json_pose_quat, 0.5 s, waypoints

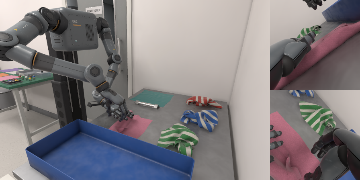R 539 -246 920, -8 -2 -100, 96 27 -8, 46, tips 17 16 124, 26 78 125, 6 78 125, -15 78 121. L 463 -134 793, 41 -10 -91, -91 5 -42, 27, tips 58 -103 74, 33 -140 100, 6 -153 101, -22 -144 97. Base. Camera 920 -754 1260, -45 83 -32, 88 48 0
{"right": {"position": [0.539, -0.246, 0.920], "rotation": [0.025, -0.603, -0.796, 0.033], "gripper": 0.046, "thumb": [0.017, 0.016, 0.124], "index": [0.026, 0.078, 0.125], "middle": [0.006, 0.078, 0.125], "ring": [-0.015, 0.078, 0.121]}, "left": {"position": [0.463, -0.134, 0.793], "rotation": [0.121, -0.664, 0.716, -0.179], "gripper": 0.027, "thumb": [0.058, -0.103, 0.074], "index": [0.033, -0.140, 0.100], "middle": [0.006, -0.153, 0.101], "ring": [-0.022, -0.144, 0.097]}, "base": [0.000, 0.000, 0.000]}

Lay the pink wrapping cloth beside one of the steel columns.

{"right": {"position": [0.539, -0.262, 0.932], "rotation": [0.026, -0.603, -0.796, 0.034], "gripper": 0.056, "thumb": [0.017, 0.010, 0.124], "index": [0.026, 0.083, 0.125], "middle": [0.006, 0.083, 0.125], "ring": [-0.015, 0.083, 0.121]}, "left": {"position": [0.461, -0.162, 0.791], "rotation": [0.122, -0.686, 0.687, -0.205], "index": [0.034, -0.143, 0.097], "ring": [-0.022, -0.145, 0.097]}}
